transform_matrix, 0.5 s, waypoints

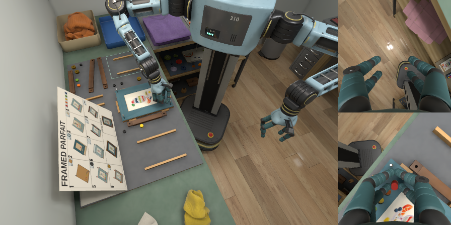R 361 -171 835, 3 34 -94, 100 -9 0, 0, tips 19 -6 131, 19 7 131, -19 15 131, -19 -15 131. L 390 345 929, 20 3 -98, 17 -98 0, 56, tips 19 36 131, 19 -36 131, -19 -36 131, -19 36 131. Base. Camera 888 107 1636, -49 -23 -84, -42 91 -1
right matrix: 0.086 0.996 0.032 0.361 0.937 -0.092 0.336 -0.171 0.338 0.001 -0.941 0.835; gripper: 0.000; thumb: 0.019 -0.006 0.131; index: 0.019 0.007 0.131; middle: -0.019 0.015 0.131; ring: -0.019 -0.015 0.131
left matrix: 0.965 0.173 0.196 0.390 0.169 -0.985 0.033 0.345 0.199 0.001 -0.980 0.929; gripper: 0.056; thumb: 0.019 0.036 0.131; index: 0.019 -0.036 0.131; middle: -0.019 -0.036 0.131; ring: -0.019 0.036 0.131
base: 0.000 0.000 0.000

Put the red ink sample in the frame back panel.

right matrix: 0.087 0.996 0.033 0.361 0.937 -0.093 0.337 -0.169 0.339 0.002 -0.941 0.828; thumb: 0.019 -0.005 0.130; index: 0.019 0.004 0.129; middle: -0.019 0.010 0.129; ring: -0.019 -0.010 0.130
left matrix: 0.965 0.173 0.196 0.390 0.169 -0.985 0.033 0.345 0.199 0.002 -0.980 0.929; thumb: 0.019 0.037 0.131; index: 0.019 -0.036 0.130; middle: -0.019 -0.036 0.130; ring: -0.019 0.036 0.130
